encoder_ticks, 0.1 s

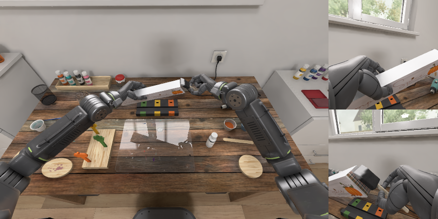R joints 23 32 -21 110 51 -48 38, 564 -101 1027, 19 71 -67, 95 3 30, 0, tips 15 29 90, 16 46 92, 5 38 52, -8 36 47, -18 35 43. L joints 28 44 -41 110 44 -24 58, 553 82 1008, 22 -79 -58, -94 -1 -35, 16, tips 13 -21 105, 17 -57 106, 4 -42 103, -10 -45 102, -24 -47 92. Torso joints 775. Base. Head 0 52. Camera 129 0 1439, 62 0 -79, 0 -100 0
2305,2413,1807,3304,2624,1507,2478,0,15,29,90,16,46,92,5,38,52,-8,36,47,-18,35,43,2365,2550,1580,3295,2544,1772,2704,16,13,-21,105,17,-57,106,4,-42,103,-10,-45,102,-24,-47,92,775,0,0,2048,2049,2636

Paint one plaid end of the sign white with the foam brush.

2294,2423,1797,3231,2680,1572,2397,0,16,34,88,17,41,89,5,38,52,-8,36,47,-18,35,43,2365,2550,1580,3296,2545,1773,2704,1,15,-35,101,17,-47,103,4,-42,103,-10,-45,102,-24,-47,91,775,0,0,2048,2049,2635
